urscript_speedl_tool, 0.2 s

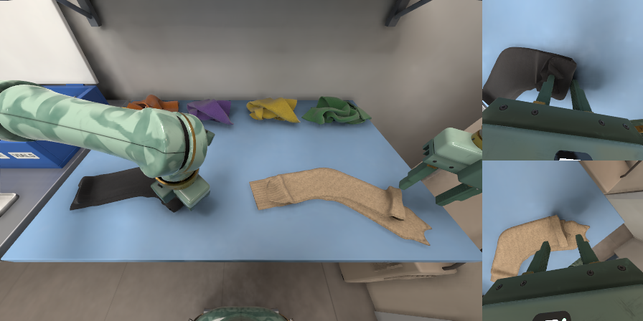R 363 282 158, 0 100 1, 82 1 -58, 50. L -133 339 181, -21 96 18, 73 28 -62, 32. Base. Head 0 50. Camera 1166, 0 77 64, 100 0 0

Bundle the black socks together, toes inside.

speedl(in_tool([0.000, 0.000, 0.000, 0.00, 0.00, 0.00]), a=5) # right
rq_move(138) # right
speedl(in_tool([-0.001, 0.008, 0.022, 0.00, 0.00, 0.00]), a=5) # left
rq_move(180) # left
set_base([0.000, 0.000, 0.00])
set_head([0.00, 0.00])
